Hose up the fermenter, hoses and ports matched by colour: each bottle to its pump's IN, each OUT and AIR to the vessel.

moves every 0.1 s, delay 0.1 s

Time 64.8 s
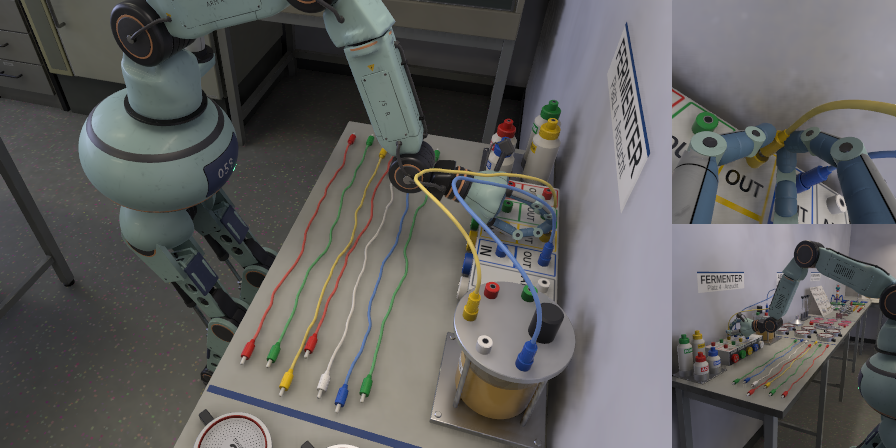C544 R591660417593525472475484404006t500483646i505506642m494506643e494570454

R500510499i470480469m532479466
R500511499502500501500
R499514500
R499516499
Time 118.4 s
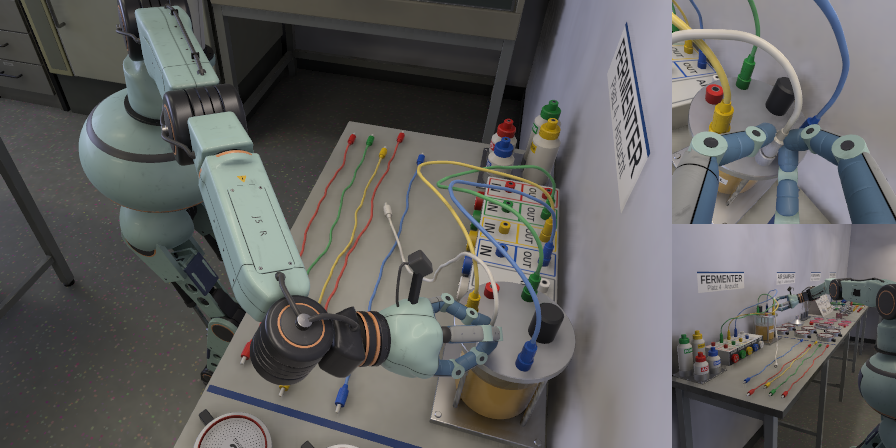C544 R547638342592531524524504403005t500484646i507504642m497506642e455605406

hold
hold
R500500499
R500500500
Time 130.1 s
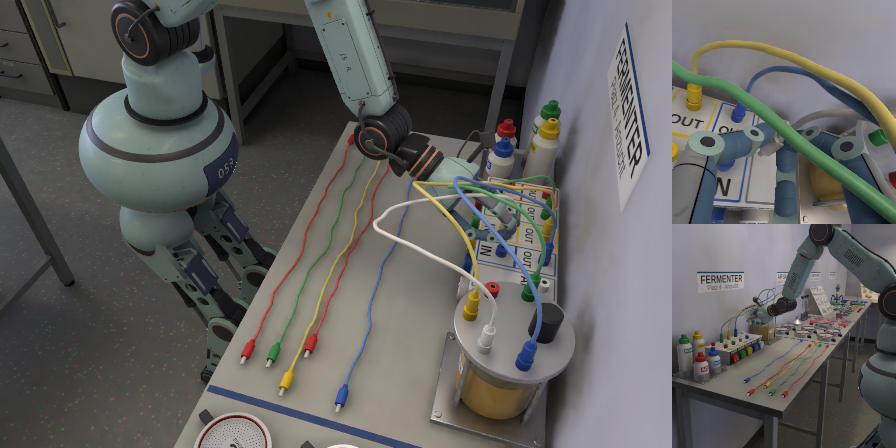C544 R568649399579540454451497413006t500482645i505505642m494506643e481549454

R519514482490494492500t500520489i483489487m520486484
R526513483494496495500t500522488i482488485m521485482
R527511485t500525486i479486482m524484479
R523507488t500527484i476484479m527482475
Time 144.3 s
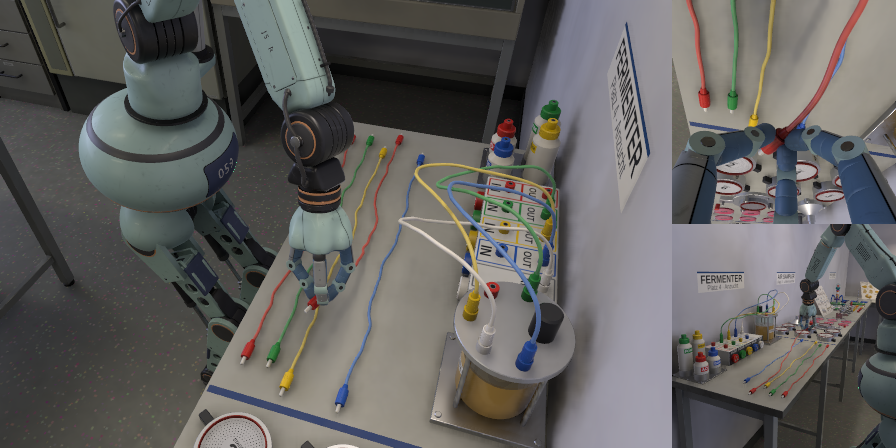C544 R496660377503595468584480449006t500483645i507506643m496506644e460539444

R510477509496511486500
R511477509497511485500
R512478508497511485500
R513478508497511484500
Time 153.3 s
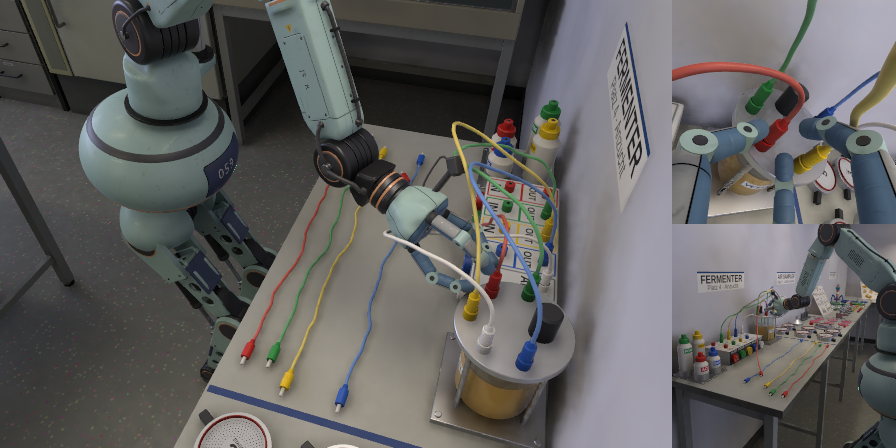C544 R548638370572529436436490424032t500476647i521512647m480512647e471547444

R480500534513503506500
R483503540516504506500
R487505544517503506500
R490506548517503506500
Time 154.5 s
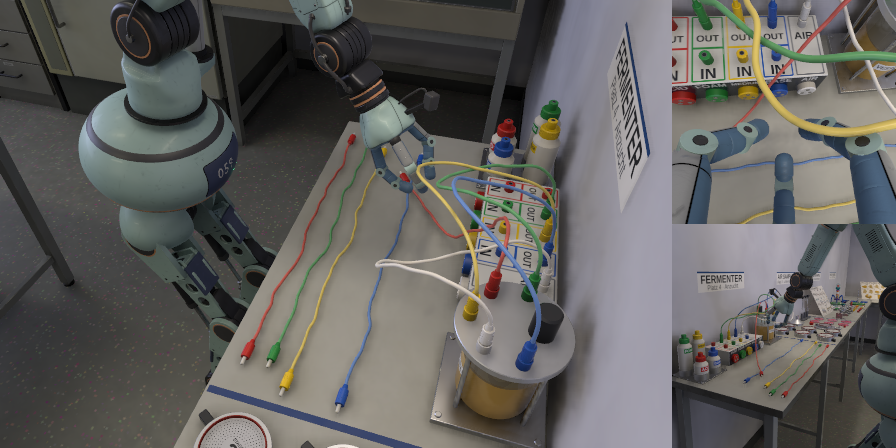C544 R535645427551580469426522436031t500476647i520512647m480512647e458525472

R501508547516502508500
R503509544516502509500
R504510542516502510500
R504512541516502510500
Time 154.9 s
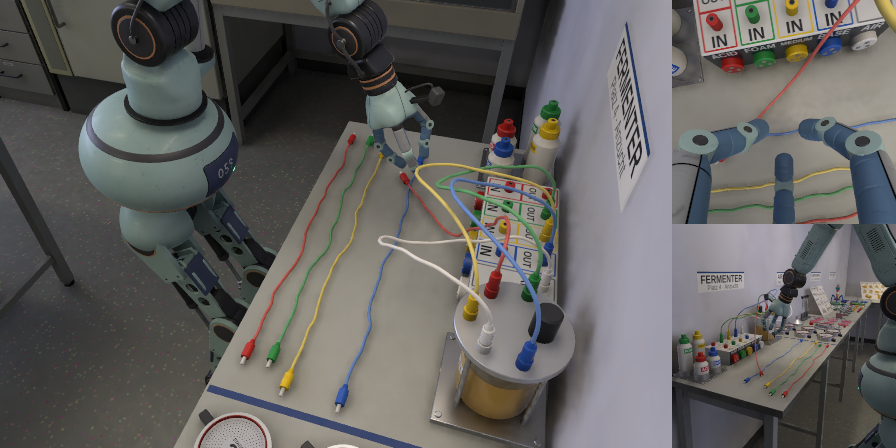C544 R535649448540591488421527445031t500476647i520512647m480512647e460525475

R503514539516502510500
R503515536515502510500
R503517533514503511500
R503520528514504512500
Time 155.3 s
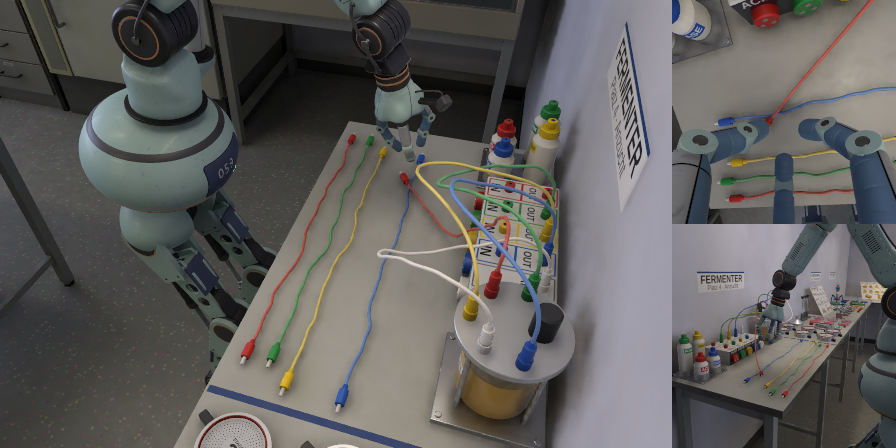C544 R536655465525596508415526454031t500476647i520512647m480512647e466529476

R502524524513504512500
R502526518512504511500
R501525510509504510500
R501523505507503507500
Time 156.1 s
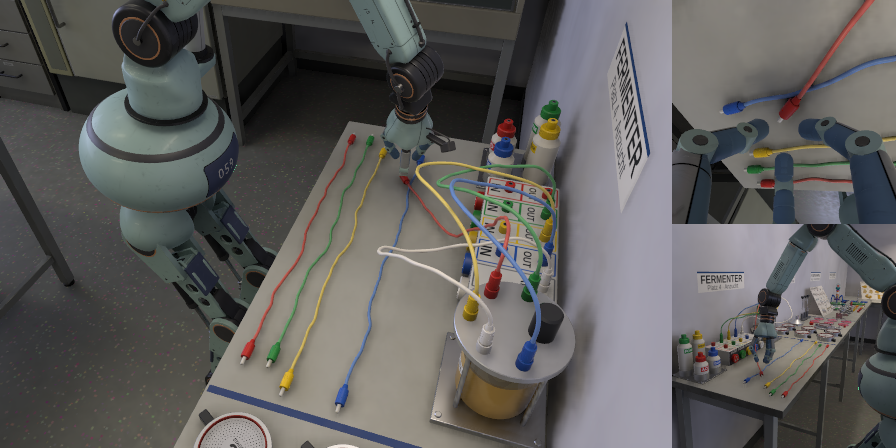C544 R536673478504595531407515466031t500476647i520512647m480512647e484545472

hold
hold
hold
hold
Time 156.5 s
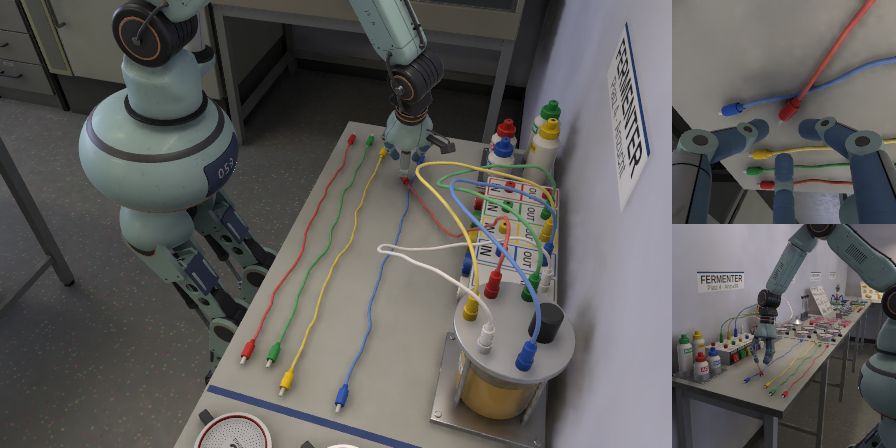C544 R536673478504595531407515467031t500476647i520512647m480512647e484545472

hold
R500506500
R499512500500499500500
R500517501500497500500
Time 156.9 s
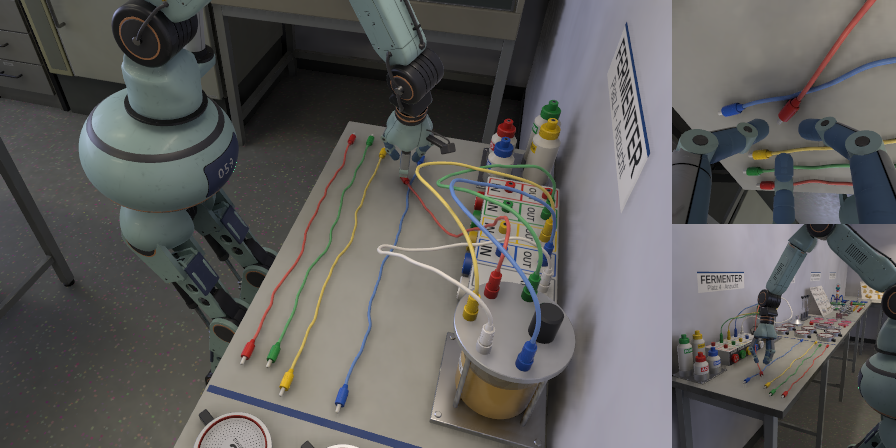C544 R536674478504595531407515466031t500476647i520512647m480512647e485545472

R500518501500496500500
R500516501
R499512500
R500506499
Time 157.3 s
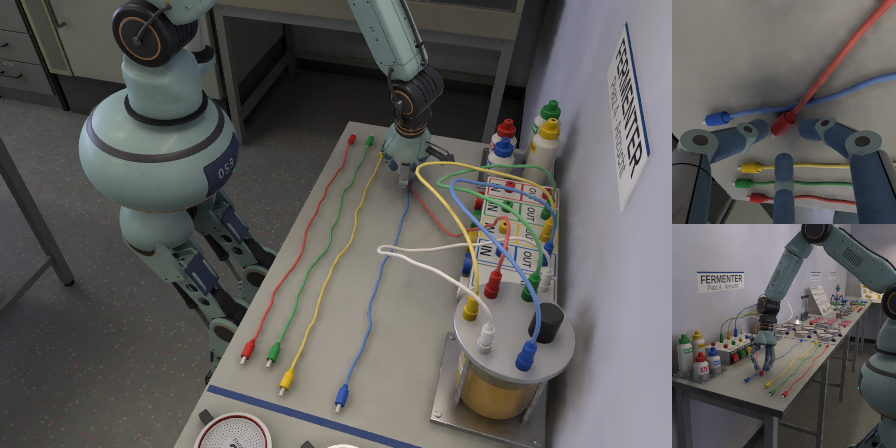C544 R536682478502595532408515463031t500476647i520512647m480512647e488550471

hold
R500500500
hold
R500501500t500505500i495497500m505497500
R500507500
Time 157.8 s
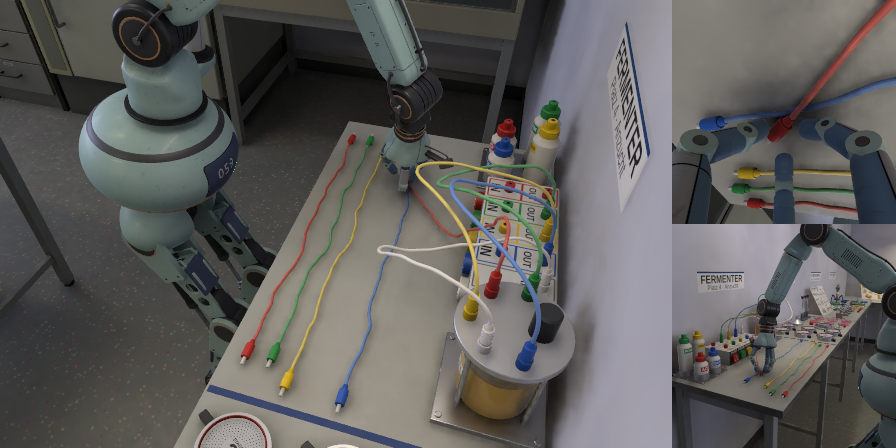C544 R536683478503595532408515463031t500476647i520512647m480512647e489551471

R500514500t500505500i495497500m505497500
R500515500t500505500i495497500m505497500
R499514501t500505500i499499502m505497500
R499513501t500499500i505502503m505497500
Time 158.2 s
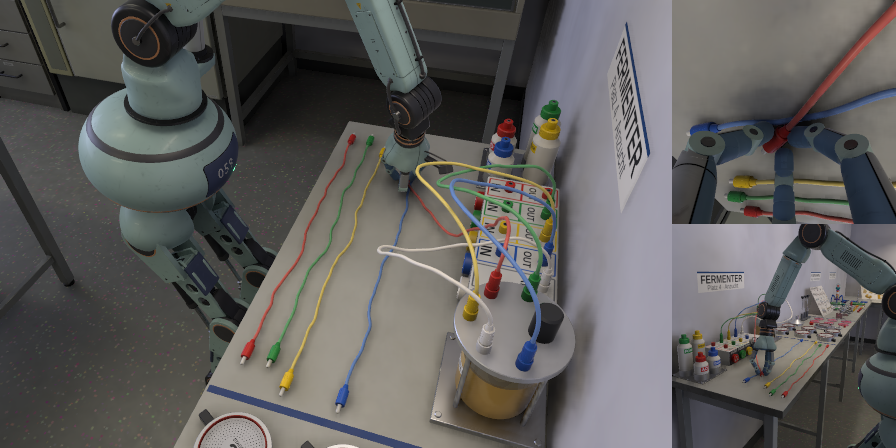C544 R537686478503595532409516463015t500481647i509506644m486508647e491553470

Rt500499500m505497500
Rt500501499i505502502m502499499
Rt500507498i498498500m508496496
Rt500513495i491495495m515492491
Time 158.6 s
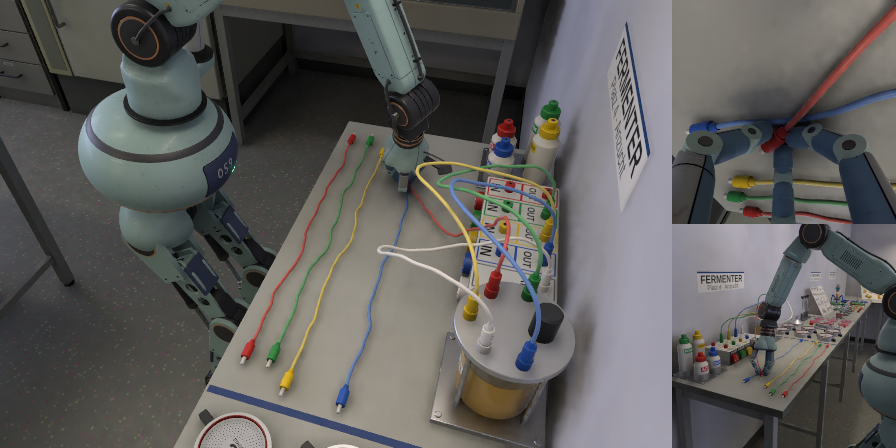C544 R536686478504595532409516463013t500480646i509505643m488506647e491554470

Rt500517493i486492492m520490488
hold
Rm515491490
hold
hold
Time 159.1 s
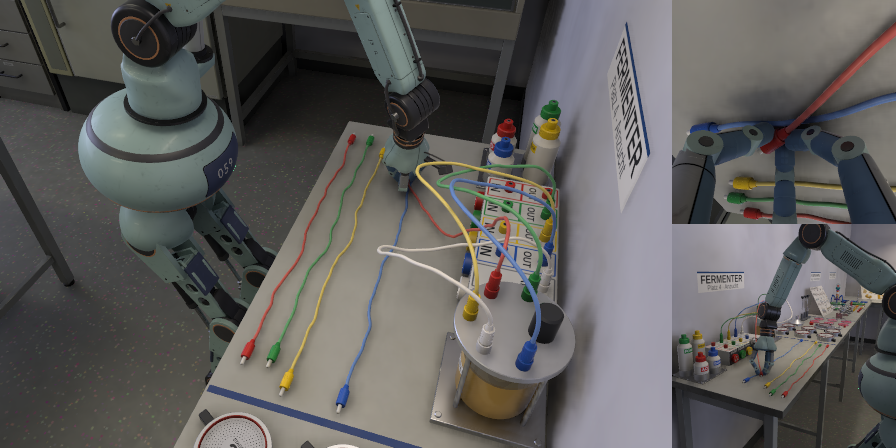C544 R537687478505595532409517463008t500482645i506506643m493505644e491554470

R499503501t500523488i480487484m523486481
R499493501t500530483i473483476m530482472
R499480501499499502500t500530482i472482475m529482472
R500467500498499500500t500527484i475483478m527482475
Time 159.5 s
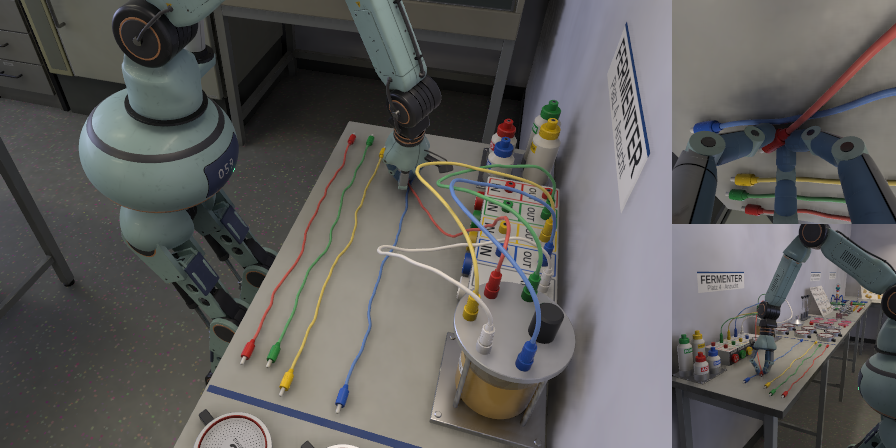C544 R537684478503595532409516463006t500483645i506506643m495506644e490553470

R501463499495497495500t500521489i481486485m521485483
R503467498492494490500m520486483
R507472496490493488500
R509477495489493487500
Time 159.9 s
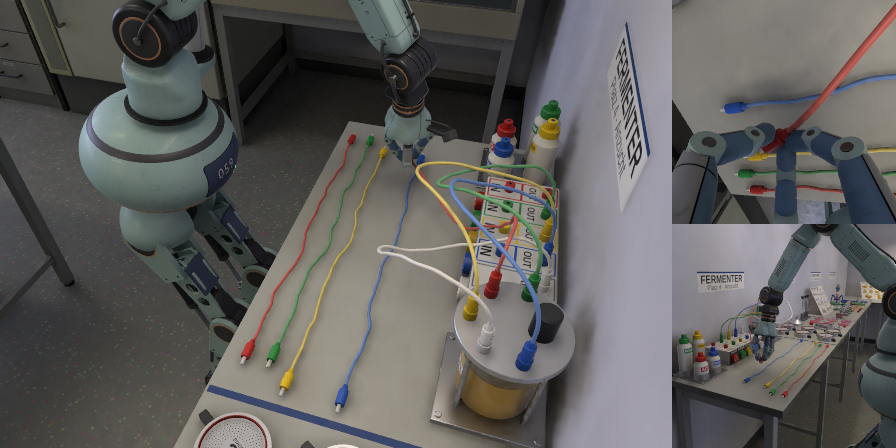C544 R538670477511597524413521455006t500483646i506506643m495506644e481541474

R510481494489493487500
R511484493488492488500
R512486493488492488500
R512488493488492488500
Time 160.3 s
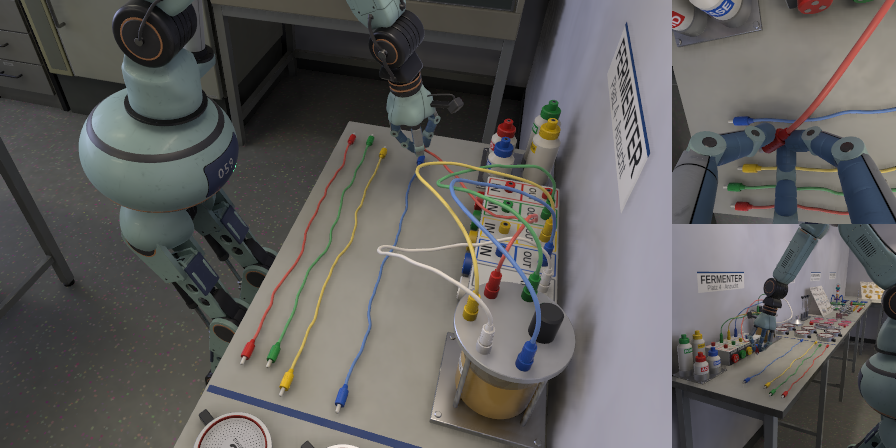C544 R543662474528596509423528442006t500483646i506506643m495506644e474534478

R513490491488492488500
R513492491488493489500
R513492491487493489500
R514493491487492488500
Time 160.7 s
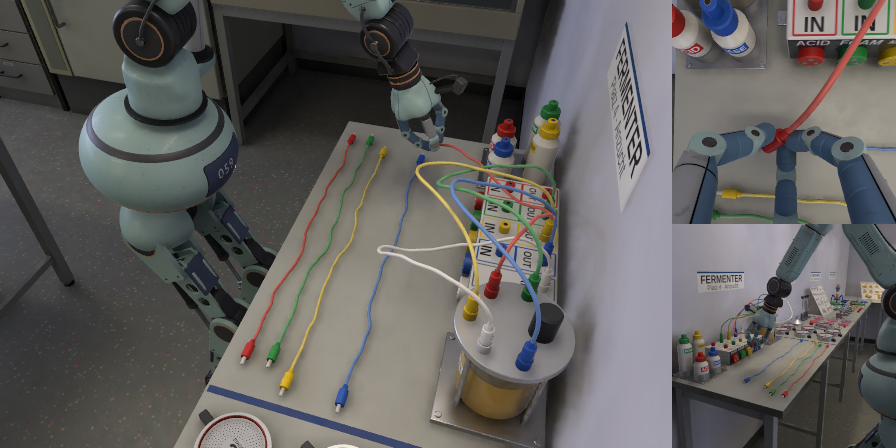C544 R549657470543590496436528429006t500483646i506506643m495506644e471531480

R514494490487492489500
R514495490487493489500
R515496489487493489500
R517497489487493489500
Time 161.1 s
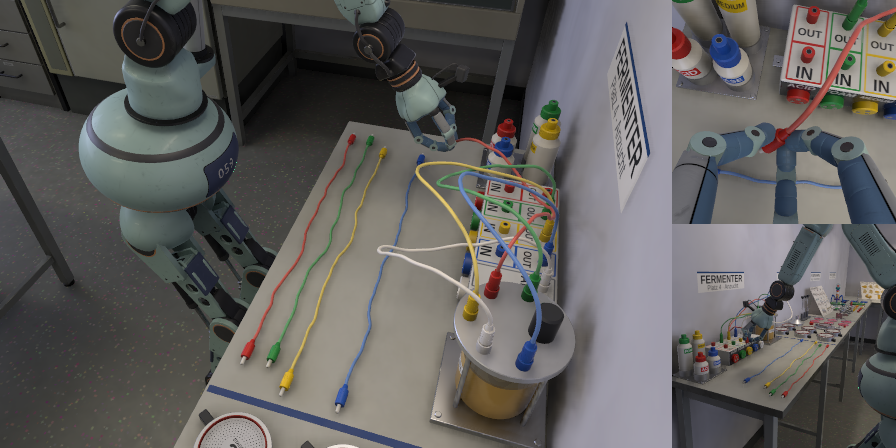C544 R555654465559580486449523417006t500483646i506506643m495506644e471532481

R518497489487493489500
R518497488486493489500
R519498488486494488500
R521498488486494488500
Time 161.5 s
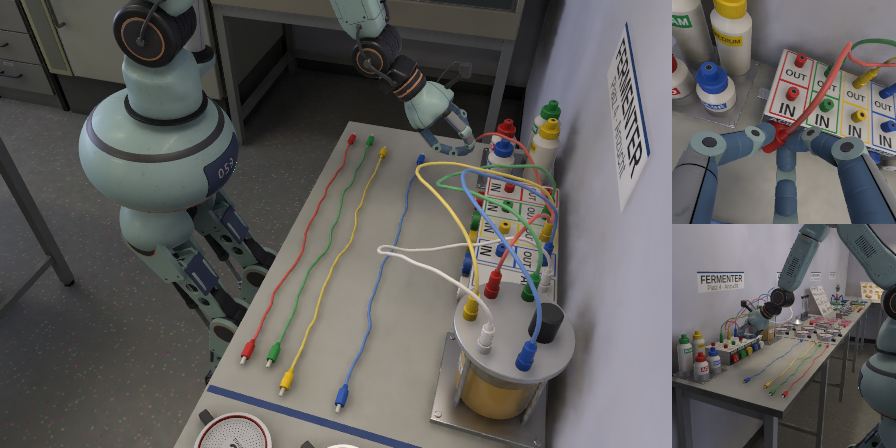C544 R564652460572565478461513409006t500483646i506506643m495506644e476535480

R523498487487495488500t500523487i480486483m522485481
R525499487487495488500t500526485i477484480m525483478
R528501487487495487500t500523487i480486483m522485481
R531502486487495487500t500525485i477484480m525483478
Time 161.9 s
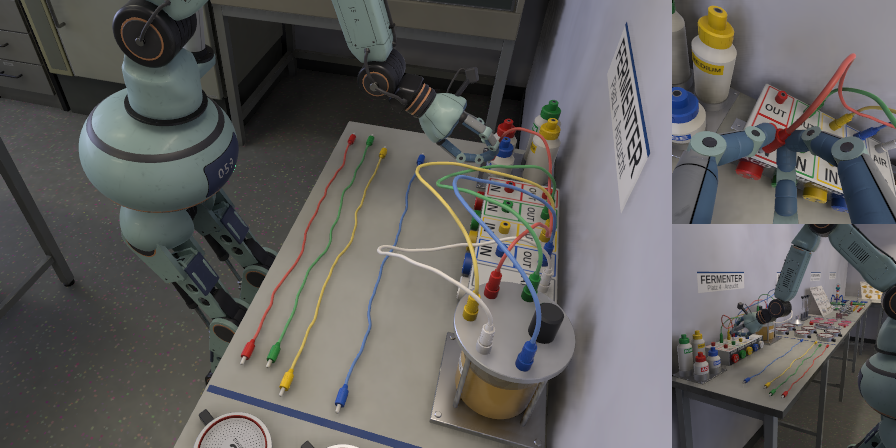C544 R574651454584547473469500405006t500483646i506506643m495506644e483543478

R535505485489496488500t500528482i474482476m527481474
R538508486491498489500t500529481i473481474m529481472
R536510488494499493500
R532510490
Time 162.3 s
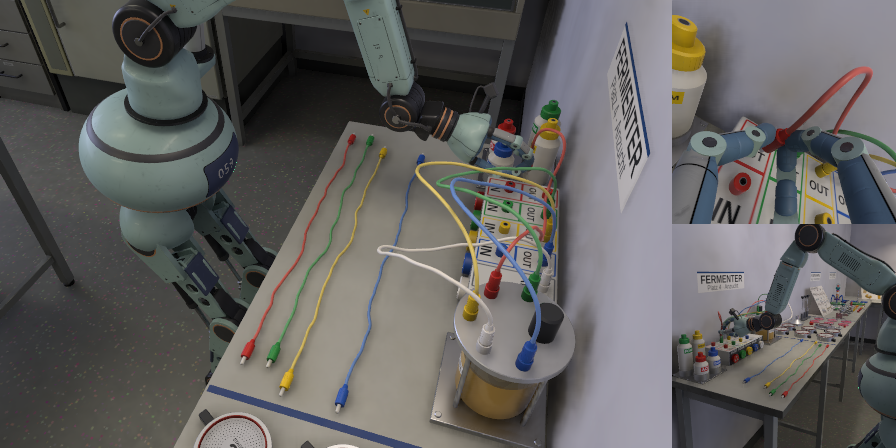C544 R590653448592528471473490404006t500484646i506506643m495506644e494556474

R524507492
R517505495
R509503497t500527484i475483478m526482475
Rt500521488i481486484m521485482
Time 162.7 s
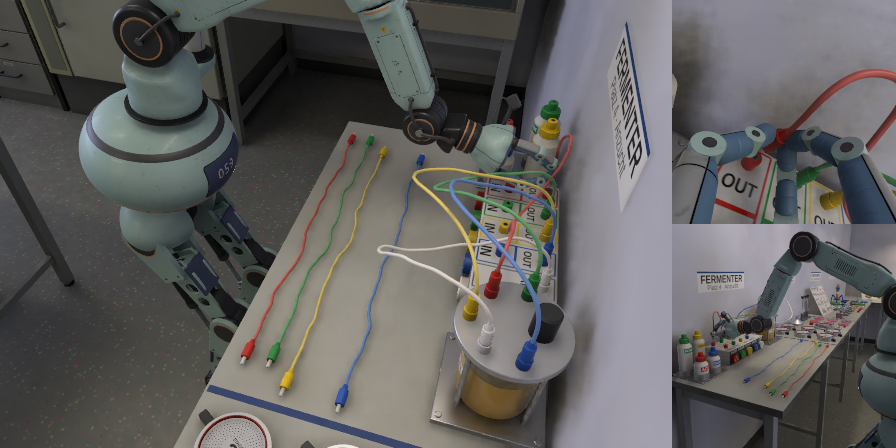C544 R600656445592527471473489404006t500484646i506506643m495506644e498565472

Rt500521489i481486485m520485483
hold
hold
R500500501499499502500
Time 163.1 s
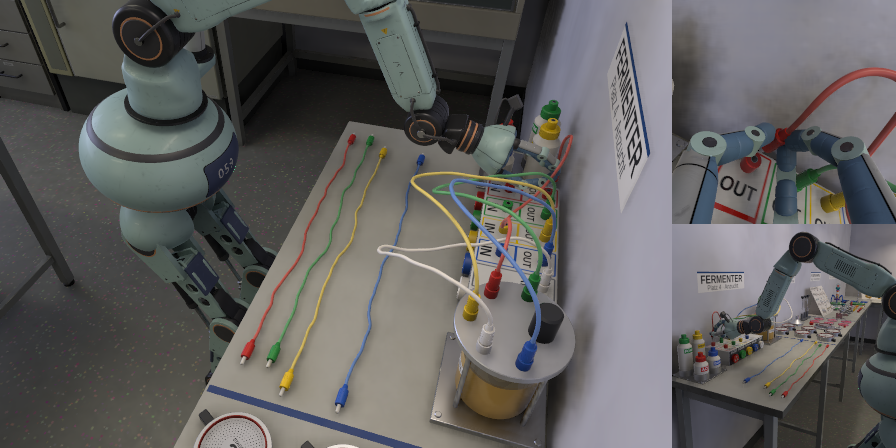C544 R600656445592527471473489404006t500483646i506506643m495506644e498565472

R499501502498499503500
R499501502498499504500
R499501501498499505500
R500503501498499504500
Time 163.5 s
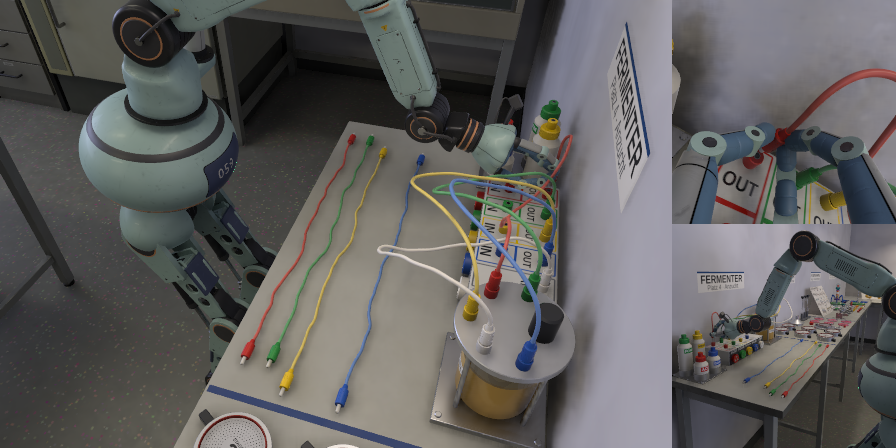C544 R600657446591530472475486404006t500483646i506506643m495506644e498564472

R500507501498499503500
R500510500499499502500
R500511500501499501500
R500508500
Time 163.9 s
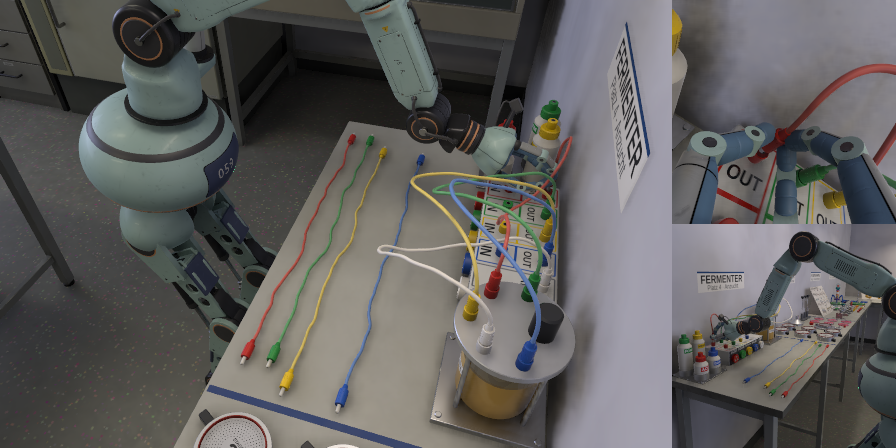C544 R600660446590533472477483404006t500483646i506506643m495506644e498565472

Rt500523487i479485483m522484481
Rt500526485i475484479m524483478
Rt500528482i473482475m527481473
Rt500531479i469480470m530479468
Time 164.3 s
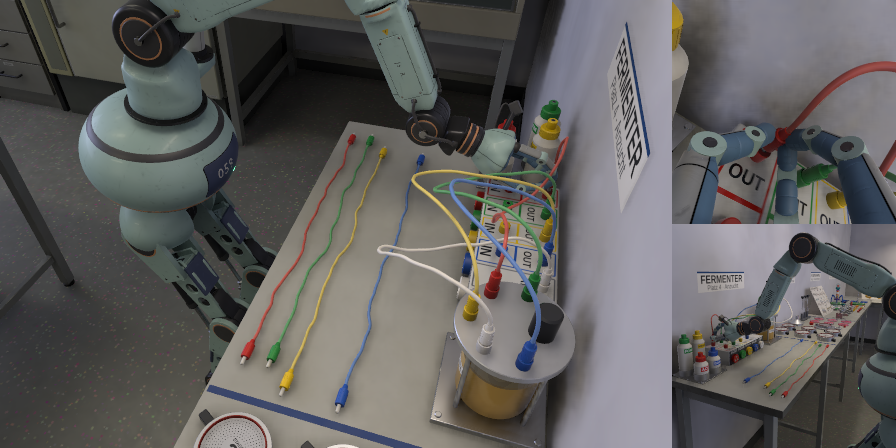C544 R600660446590533473477484404006t500483646i507506643m496506644e499566472

R500506500t500533477i468479467m531478465
R500509500
R500511499501500501500m531478465
R500511499502500501500
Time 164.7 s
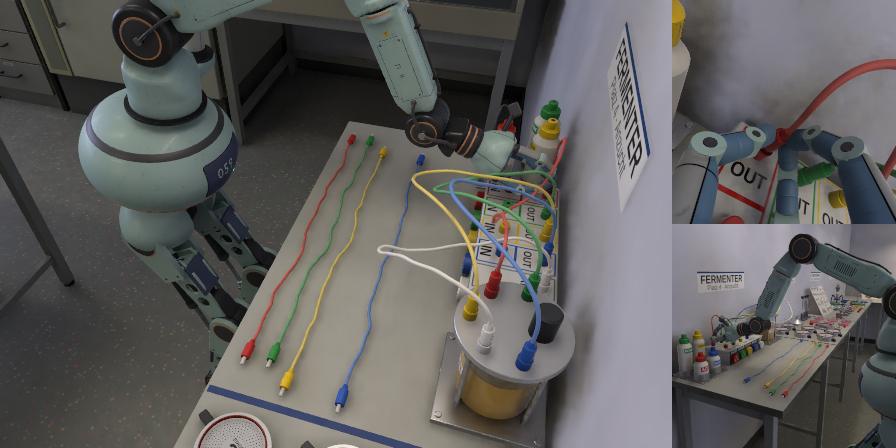C544 R600661446590533473477484404006t500484645i507506643m497506643e499567472

R500513499
R500515499
R500515499
hold
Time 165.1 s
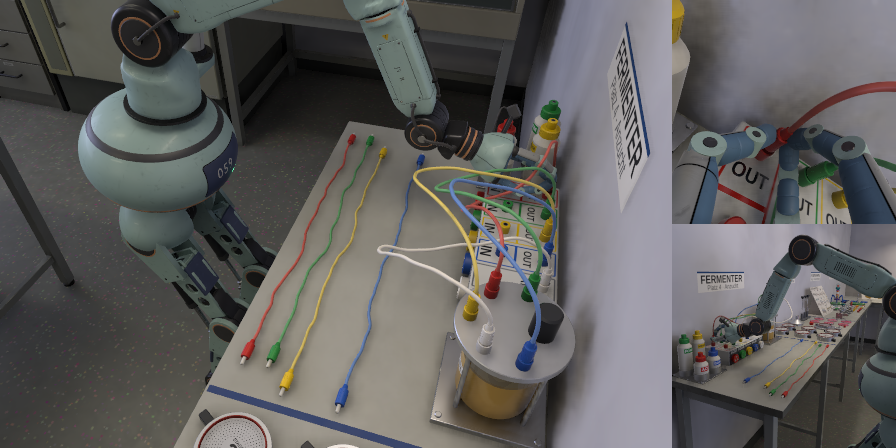C544 R600662446591532473477485404006t500484645i508507643m498507643e499568472

hold
hold
hold
hold
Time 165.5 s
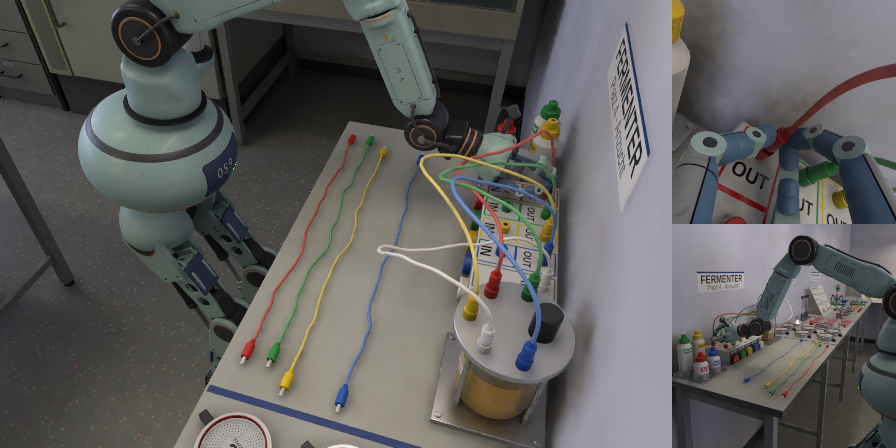C544 R600662446591532473477485404006t500485645i508507643m498507643e500568471

R501510499501501505500
R501506499501501506500
R503503498502500508500
R503501498503500508500
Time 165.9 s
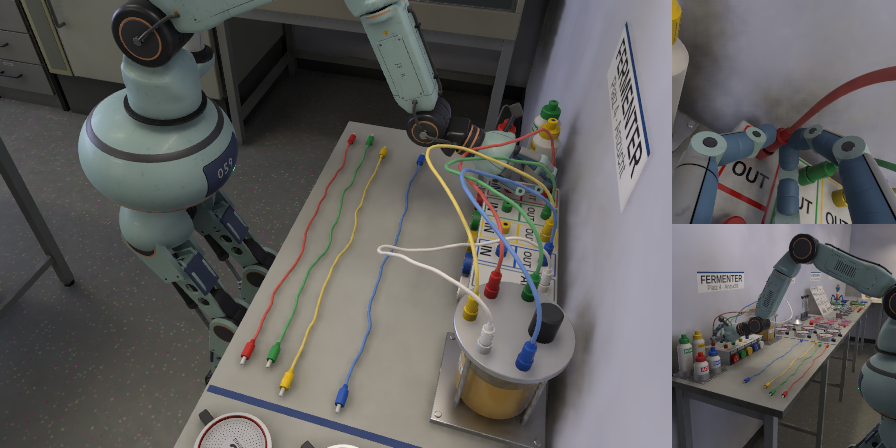C544 R600662446589536473477486404006t500484645i508507643m497507643e499567472

R501504498
R500507499499500501500
R500511499500500501500
R500514499502500502500
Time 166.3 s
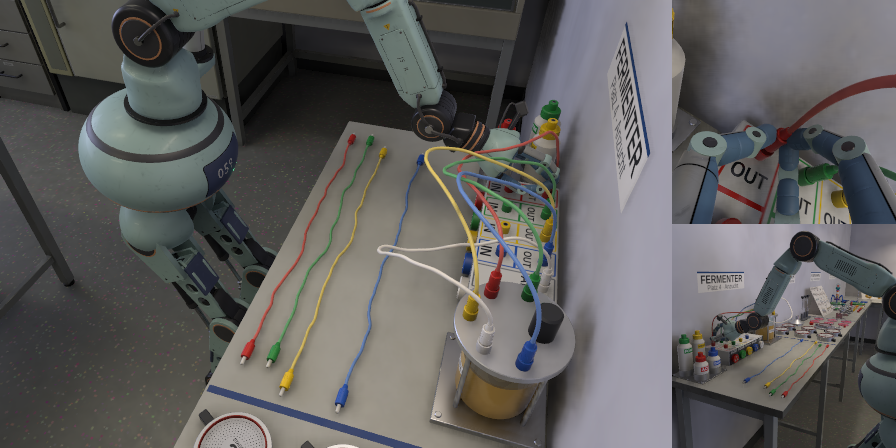C544 R600662446588540474478486404006t500484645i508507643m498507643e498565472

R500516498
R500519498
hold
hold
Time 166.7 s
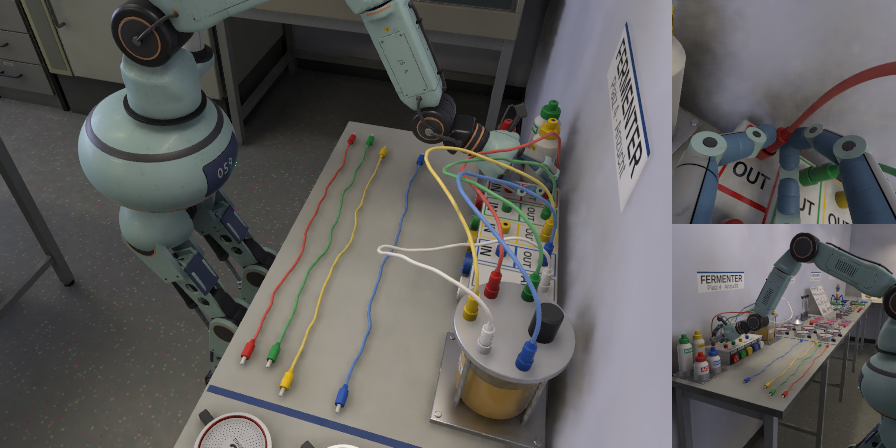C544 R600663446588540475478488403006t500485645i509507644m499507643e498566471

hold
R500514498
hold
R500509498
R500504498
R500500498
R500497498
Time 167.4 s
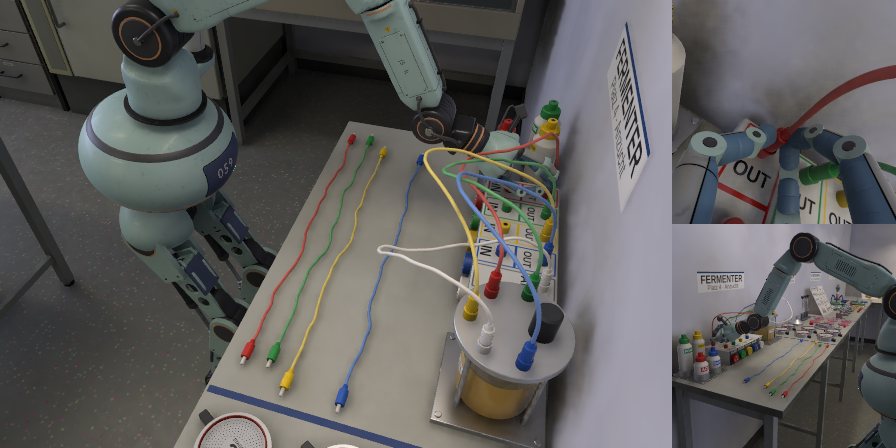C544 R600663445588541475478488403006t500485645i508507644m498507643e498565471

hold
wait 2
R500500500500500500500
hold
hold
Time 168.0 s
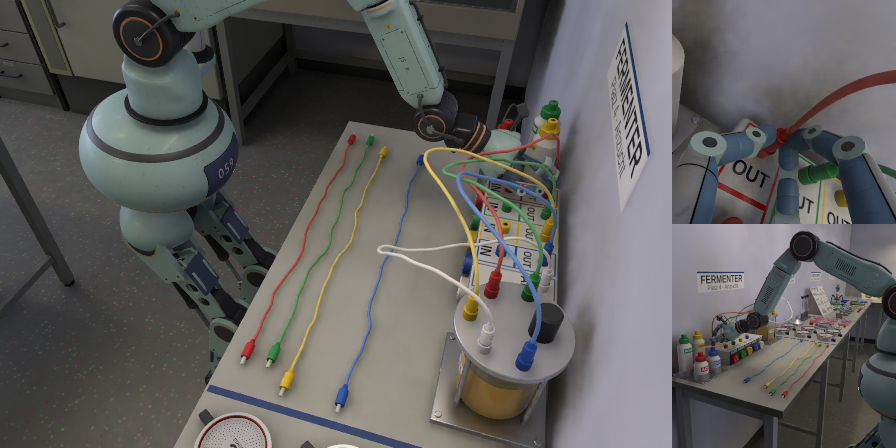C544 R600662445587543475478487403006t500485645i507506643m497506643e498565472

hold
Rm530478465
Rt500526483i473482475m524482474
Rt500510495i491492493m506493493
Rt500495501i509503502m487504502
Rt500492502i513505503m483506503
Rt500492502i515506504m485505504
Ri510504502m490503502
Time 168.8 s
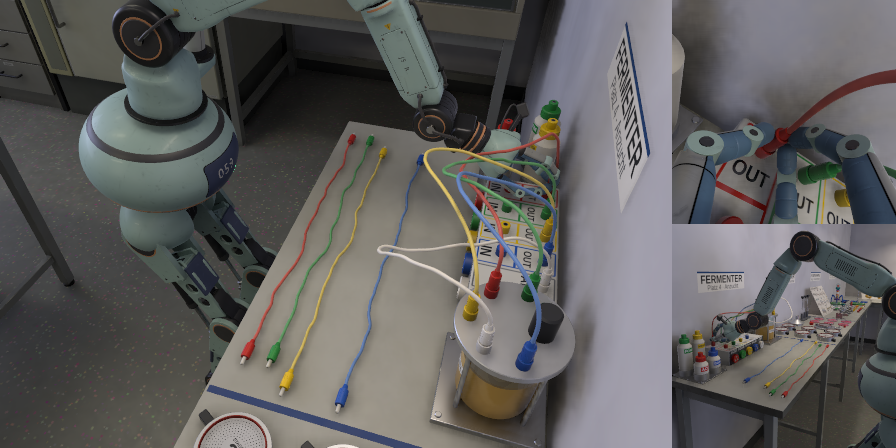C544 R600662445587543475478487403016t500481646i513508645m489508644e498564472

Rt500499500i503502501m496501501
hold
Ri499499500
R499500500
R494496501
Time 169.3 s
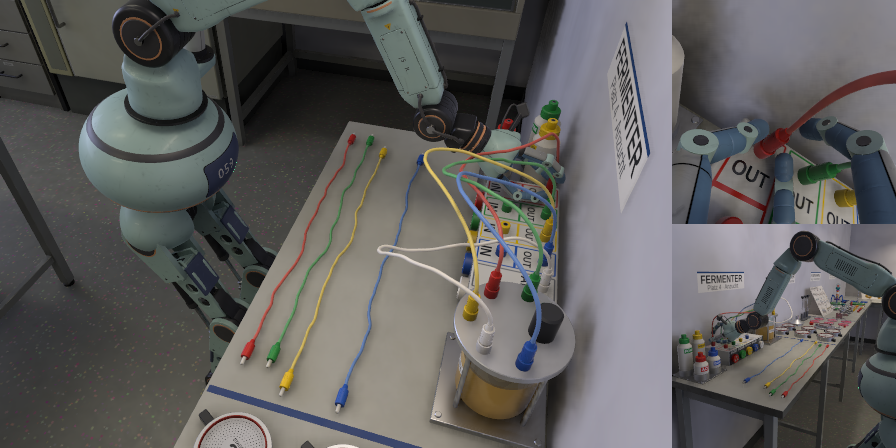C544 R600662445587543475478487403032t500476647i521512647m480512647e498565472

R487490503
R479485505
R472483508
R467481511504502502500
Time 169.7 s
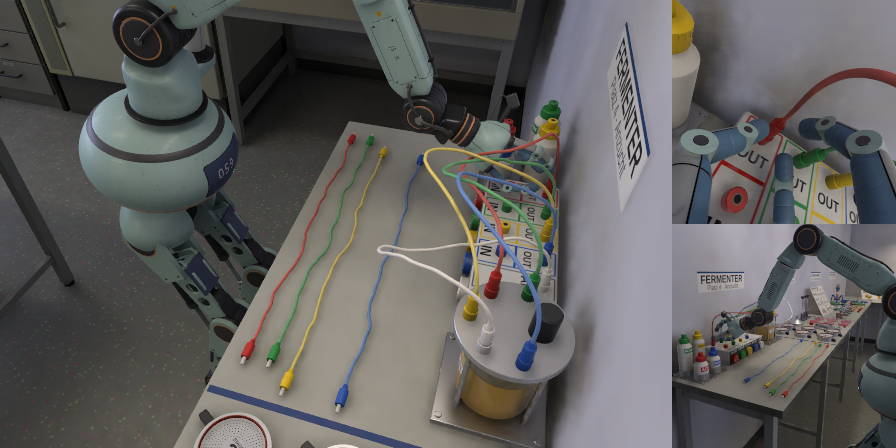C544 R593658447587543475478487403031t500476647i521511647m480512647e495559472

R465481513508504504500
R468484514512506505500
R472489516515508505500
R477493517516508505500
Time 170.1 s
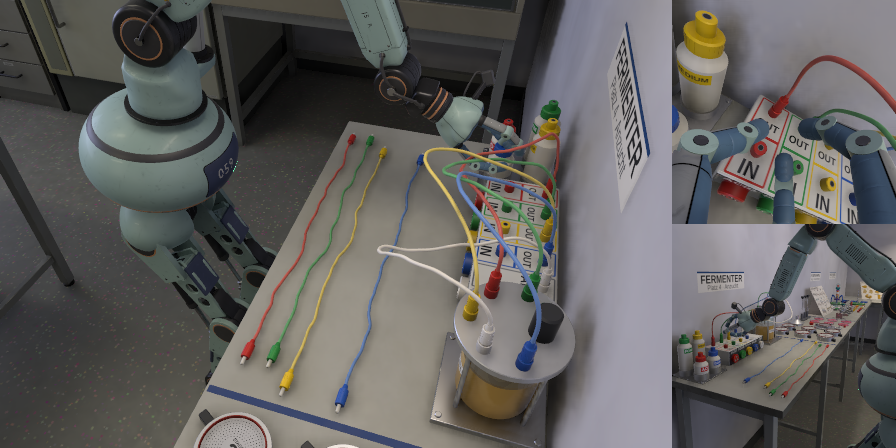C544 R579650453583550476472499404031t500476647i521511647m480512647e486545475

R479496517516508506500
R482497517516508506500
R484498518516509506500
R485499518516509505500
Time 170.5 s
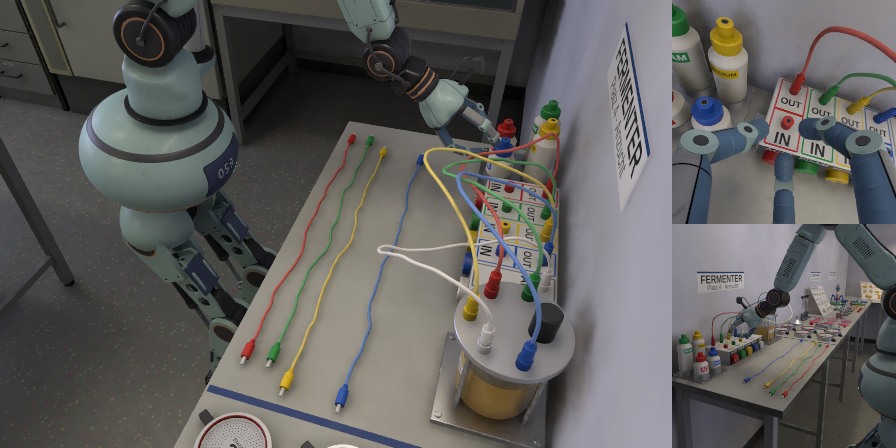C544 R570649460576562479460519410031t500476647i521511647m480512647e478537479

R486500517516509505500
R488501516515509506500
R488501517515510506500
R489501517515510506500
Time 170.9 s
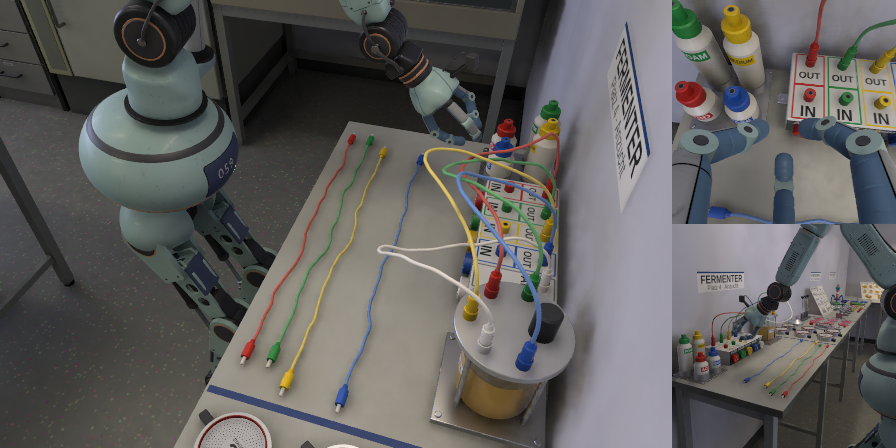C544 R564649468568572485446535423031t500476647i521511647m480512647e473533482

R489501516514510506500
R490502516514510506500
R490503516514510506500
R491503516514511507500
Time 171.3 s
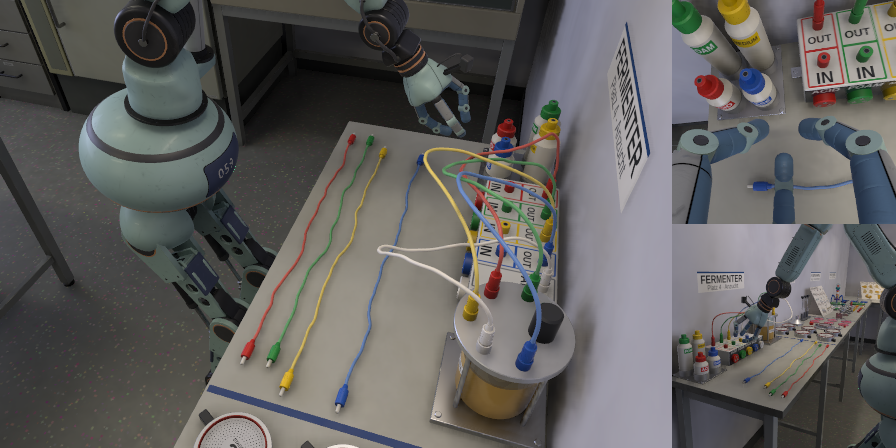C544 R559650475560580492432544441031t500476647i521511647m480512647e471530484

R491504516514511507500
R491505516514511507500
R491505516513511508500
R491506515512511508500
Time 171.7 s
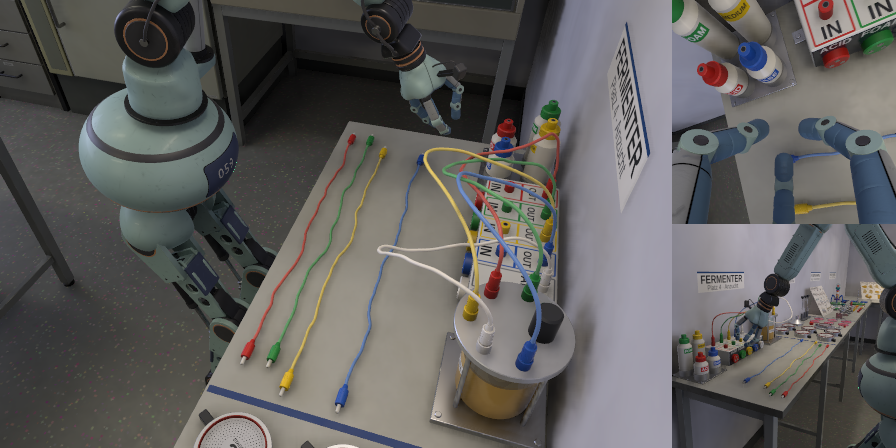C544 R554652483550586500420547463031t500476647i521511647m480512647e470530485

R491508514512511509500
R492509514512511509500
R492510513512511509500
R492512512511511510500
